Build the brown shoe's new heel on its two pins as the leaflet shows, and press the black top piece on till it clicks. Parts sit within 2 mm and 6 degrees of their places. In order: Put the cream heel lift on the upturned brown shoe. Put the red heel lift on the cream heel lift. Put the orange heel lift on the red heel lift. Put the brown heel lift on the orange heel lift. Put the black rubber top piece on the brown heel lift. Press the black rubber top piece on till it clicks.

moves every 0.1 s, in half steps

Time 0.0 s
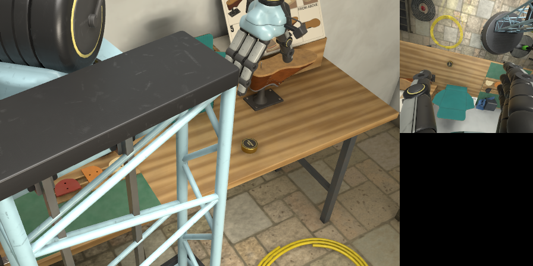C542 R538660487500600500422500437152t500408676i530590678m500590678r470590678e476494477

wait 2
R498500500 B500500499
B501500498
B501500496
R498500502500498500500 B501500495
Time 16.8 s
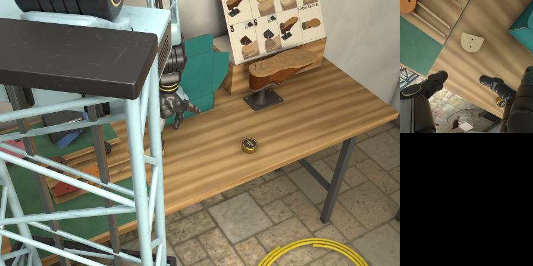C542 R479742516500600501542499591068t500447676i530624657m500538666r470625657e467560537

R484520484500450498500t500511491m500498497
R482520485500448500500t500511487
R484520486500448500500t500505493
R483520490502448500500t500504493
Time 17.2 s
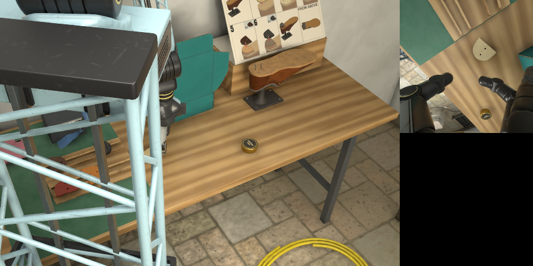C542 R476747513500600502504498600053t500460665i530624657m500536663r470625657e454567538

R483522492502448500500t500501499m500498500
R483524494502448500500t500501503i500499501m500495499r500498502
R486524498500448498500t500498501i500500499m500501500r500500499e424540492
R486524502500448498500t500500499m500502501e421538490
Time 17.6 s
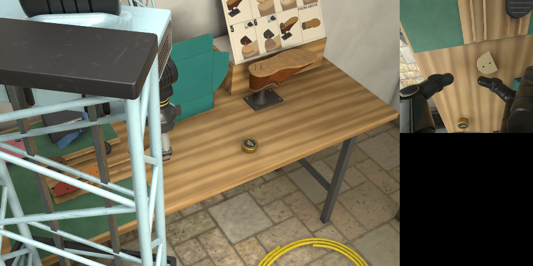C542 R472752512499600502464497593050t500461665i530624658m500534663r470624658e440575537

R483524504502448500500t500501496i500501499m500503500r500501499e431542487
R485524510502448500500i500505496m500501500r500505496e441540486
R487530522500452500500t500500498i500505496r500505496e453534488
R485538540500460500500i500503497r500503497
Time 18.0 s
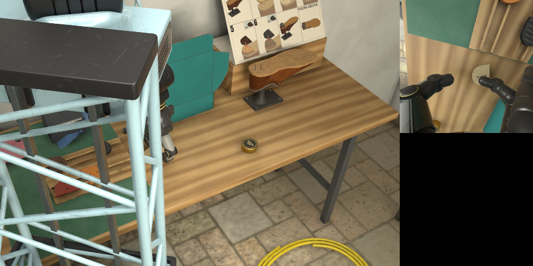C542 R469757515498600502432497573051t500462661i530624657m500536663r470625657e427583535

R487540553502474500500
R492536559
R498528548500498500500i500503497
R502520533r500503497
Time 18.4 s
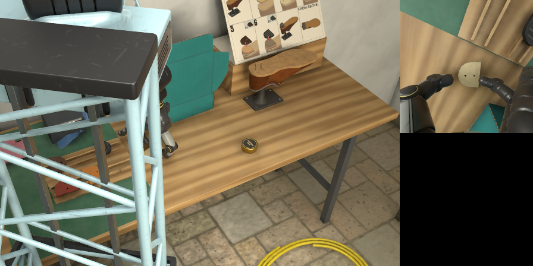C542 R467765525497600502424497564052t500461661i530622660m500536663r470622659e430588535

R500512516
hold
Rr500504496
hold
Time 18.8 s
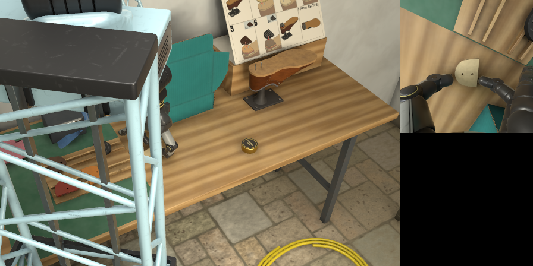C542 R467767528497600502423497564052t500461661i530622659m500536663r470622659e432588535

hold
R500500500
R498502500500502498500
R496504499
R496508499
